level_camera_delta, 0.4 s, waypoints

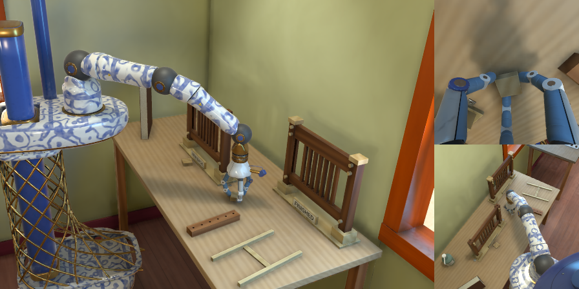R 111 915 1452, 0 100 0, -79 0 -61, 44, tips 0 -30 146, 26 16 146, -26 15 146. Base. Camera 1635, 2 44 90, 100 -4 0

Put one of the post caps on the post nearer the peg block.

R494352517506486491485t500509497i489494496m511494496
